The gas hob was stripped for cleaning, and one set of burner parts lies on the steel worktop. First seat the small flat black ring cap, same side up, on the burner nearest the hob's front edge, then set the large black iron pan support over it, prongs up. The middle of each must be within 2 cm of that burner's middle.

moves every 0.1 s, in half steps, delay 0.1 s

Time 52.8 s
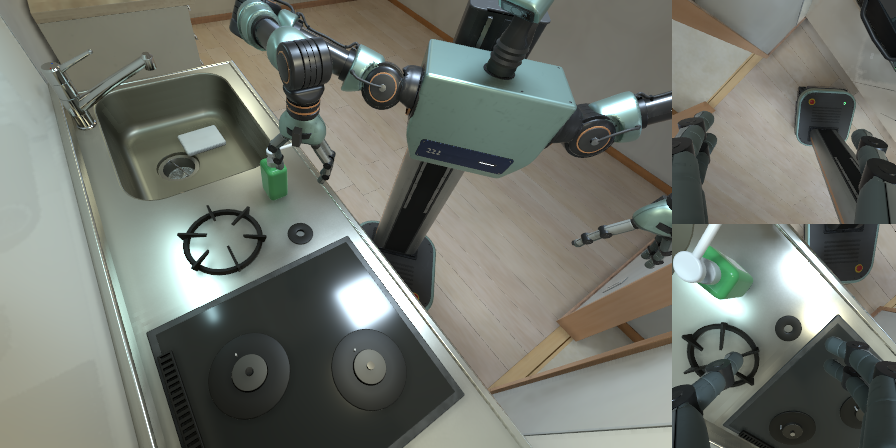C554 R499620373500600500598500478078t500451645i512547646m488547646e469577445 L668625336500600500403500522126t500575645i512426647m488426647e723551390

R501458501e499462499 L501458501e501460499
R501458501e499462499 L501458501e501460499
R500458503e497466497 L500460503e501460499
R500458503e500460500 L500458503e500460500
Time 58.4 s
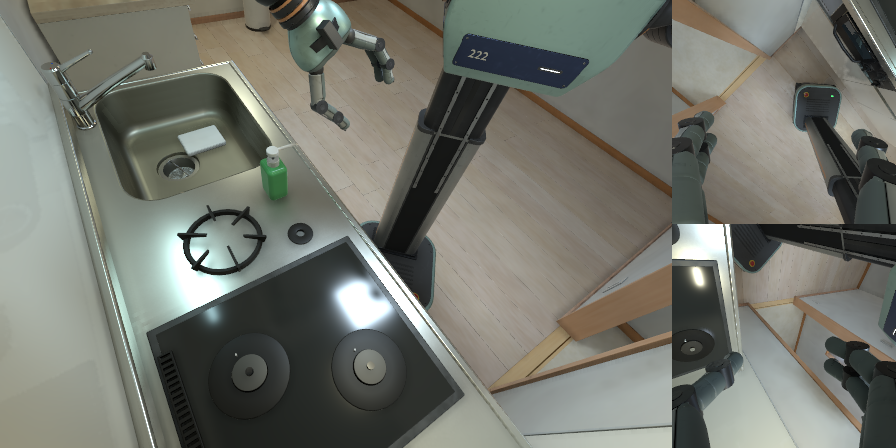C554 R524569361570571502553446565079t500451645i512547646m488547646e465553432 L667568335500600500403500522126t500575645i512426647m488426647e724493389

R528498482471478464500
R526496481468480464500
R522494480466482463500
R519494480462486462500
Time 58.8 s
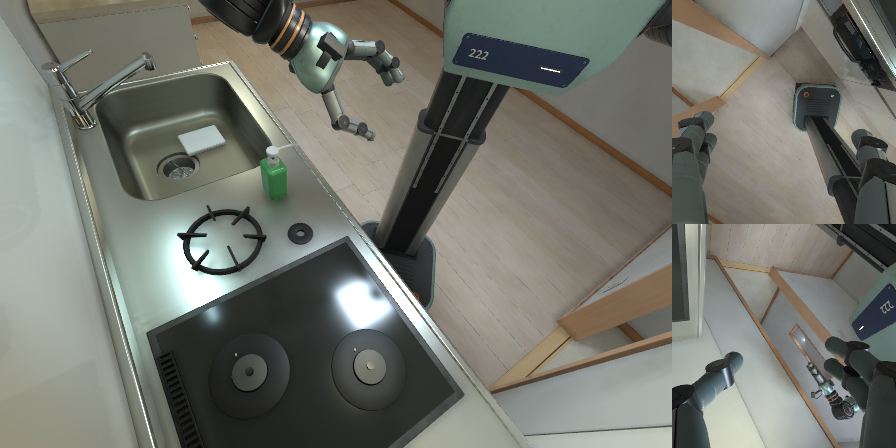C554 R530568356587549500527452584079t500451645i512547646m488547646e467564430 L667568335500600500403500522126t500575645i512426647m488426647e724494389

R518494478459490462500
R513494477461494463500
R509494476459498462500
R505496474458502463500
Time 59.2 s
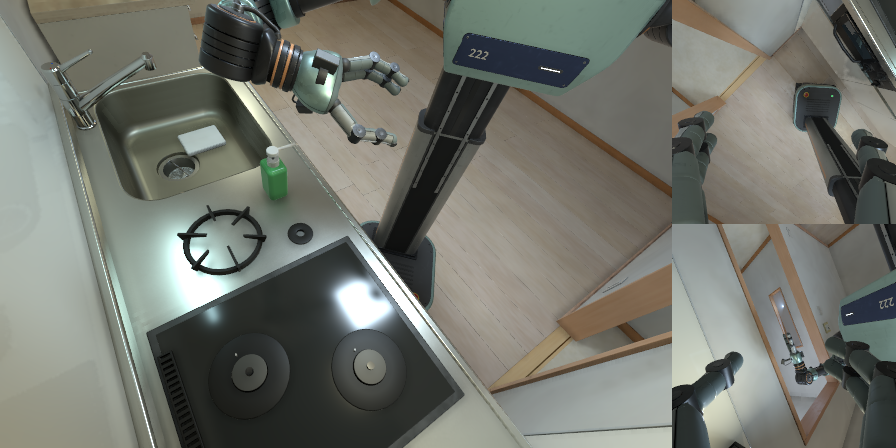C554 R533566350598521494511474596079t500451645i512547646m488547646e471574430 L667568335500600500403500522126t500575645i512426647m488426647e724494389

R502498474455508463500
R498500473455514463500
R493504472458518466500
R489508471457522467500
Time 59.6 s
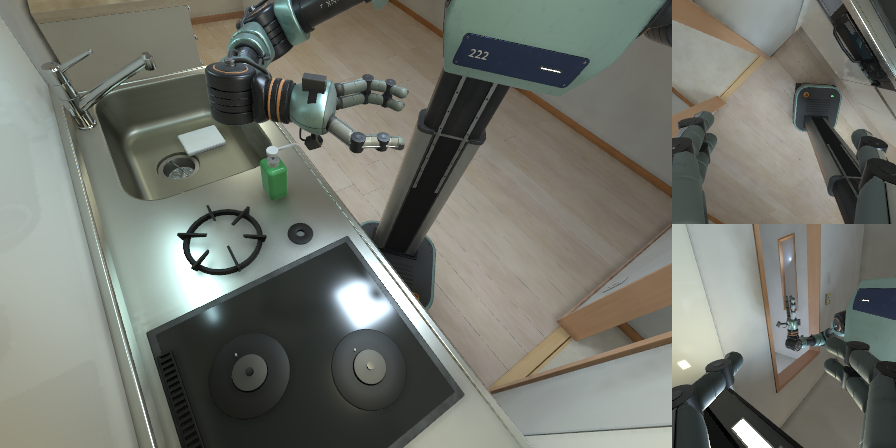C554 R532566343598490483517503598079t500451645i512547646m488547646e478585432 L667568335500600500403500522126t500575645i512426647m488426647e724494389

R484512471459528470500
R478518471461534471500
R477522472462538476500
R475528474465542478500
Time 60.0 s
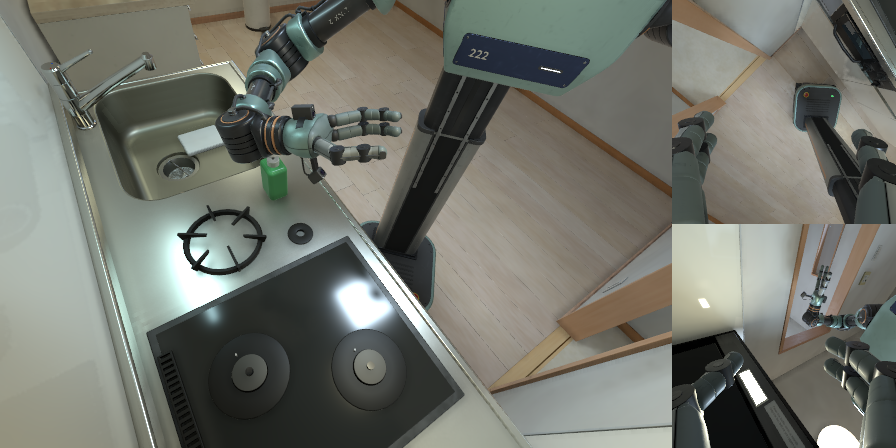C554 R527569336587463468543525587079t500451645i512547646m488547646e486596434 L667568335500600500403500522126t500575645i512426647m488426647e724493389

R471538475470546480500
R468546476474550481500
R468550478478554485500
R467558483483556489500
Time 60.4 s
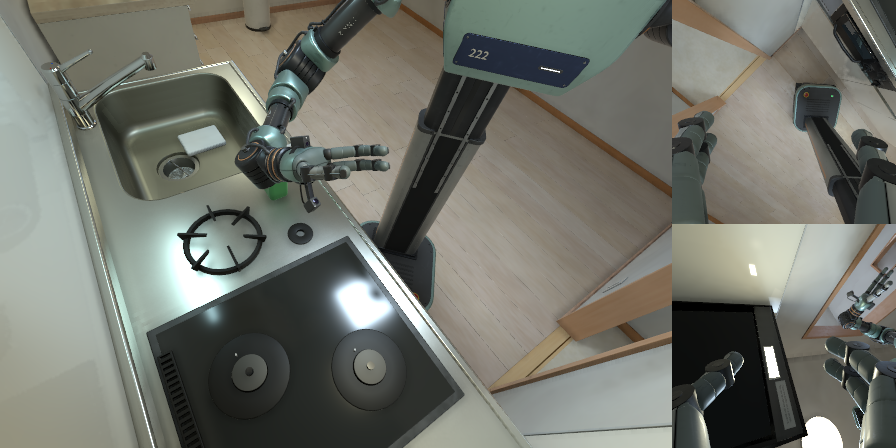C554 R520579330565443449574532559079t500451645i512547646m488547646e497605438 L668568335500600500403500522126t500575645i512426647m488426647e724493389

R466580484490560493500
R470614485501562499500
R477644492514564502500
R480662503526564505500
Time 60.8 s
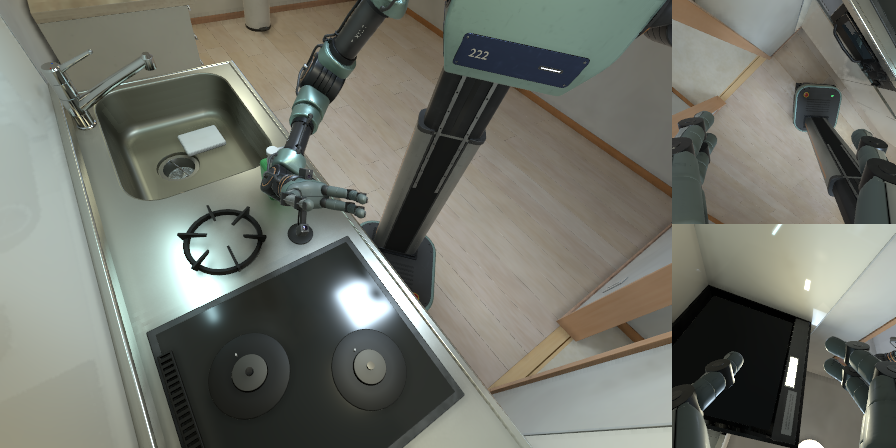C554 R512603326534443425593531519079t500451645i512547646m488547646e512612443 L668568335500600500403500522126t500575645i512426647m488426647e724493389

R462644505538552503500
R432622505549540497500
R414620513558534494500
R413622525559530493500
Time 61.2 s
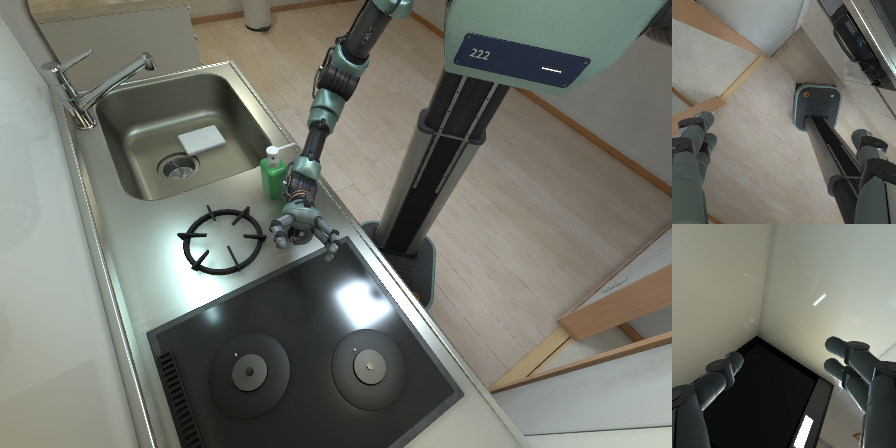C554 R499634327505473404596528497079t500451645i512547646m488547646e516612450 L668568335500600500403500522126t500575645i512426647m488426647e724493389

R421622538559528493500
R425624553562526492500
R434622567562524492500
R447606568556524484500
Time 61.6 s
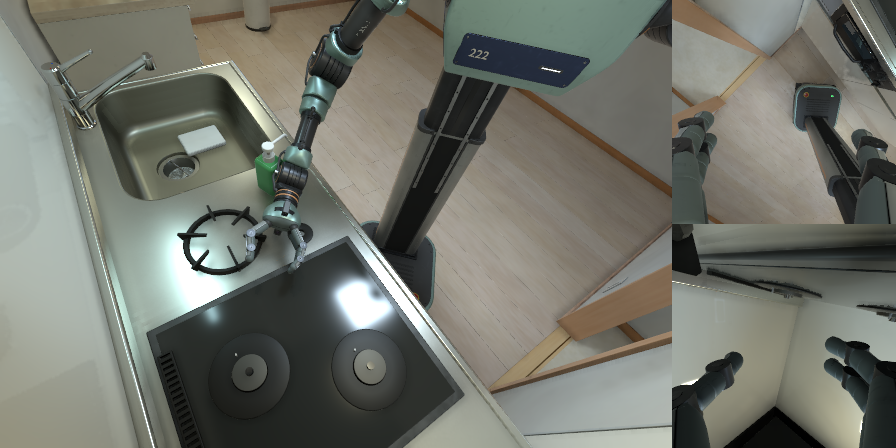C554 R482662337486518403596526491079t500451645i512547646m488547646e512607457 L668568335500600500403500522126t500575645i512426647m488426647e724493389

R472572542540526466500
R496556521527530445500
R517544505514530439500
R534542499517524439500i500507501
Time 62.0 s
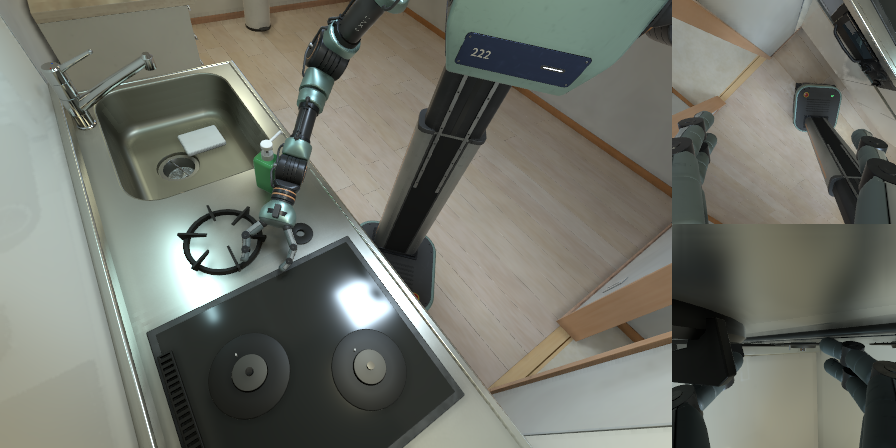C554 R481670341481544412597494476077t500450645i512540646m488547646e510605458 L668568336500600500403500522126t500575645i512426647m488426647e724493388

R554542498518518437500i500510501
R494506495501500499500t500509502i500502500m500499500
R473518502501494517500t500520503i500499500 L487500485
R475518501t500522503
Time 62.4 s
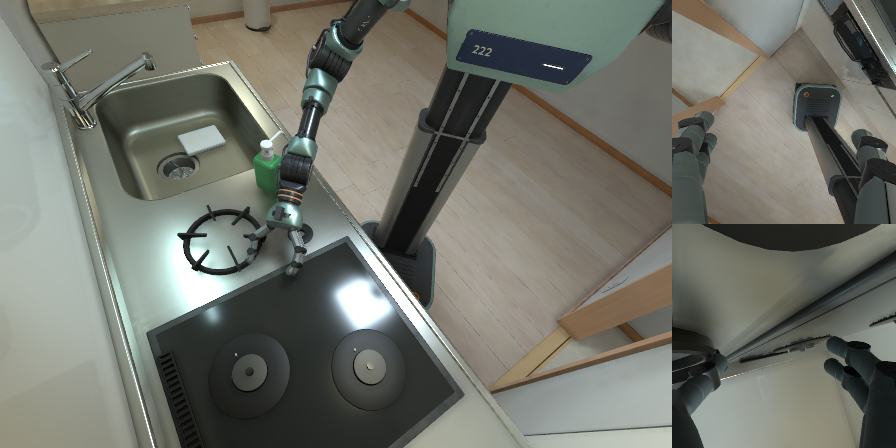C554 R483668338481546414594484470086t500445644i512548647m488547646e511607456 L670568337499600500403499522126t500575645i512426647m488426647e724493388

R489510498503494506500t500517502
R502496504t500507501
Rt500497500i500499500m500501500 L494496500
R507490507t500492500
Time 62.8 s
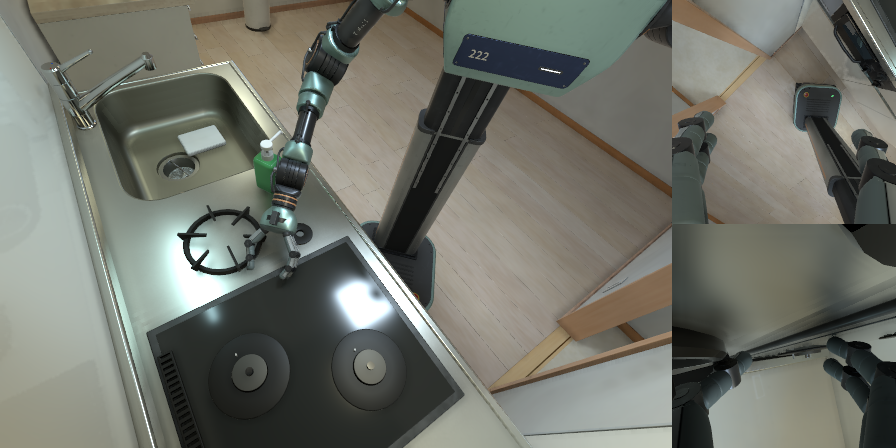C554 R481671337481548414595488472070t500460646i512548646m488546646e510607456 L667568335500600500403500522126t500575645i512426647m488426647e724493389

R511484502496498499500t500491500i500498500
R513480498494498500500t500493500i500499500
R510482495494498500500t500497500
R510484495496498499500 L497500500
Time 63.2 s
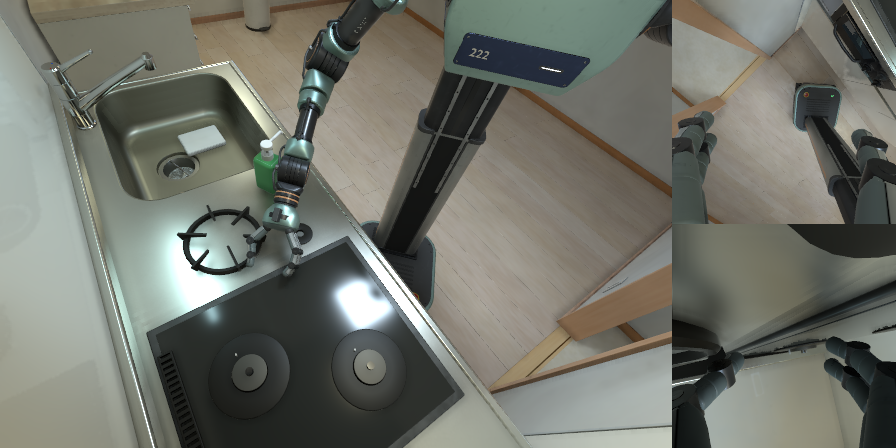C554 R483668337482546413596487474079t500451646i512547646m488547646e510606457 L668568336500600500403500522126t500575645i512426647m488426647e725494389

R513482495496496499500
R514482497
R515482495496498499500
R518482495496498499500
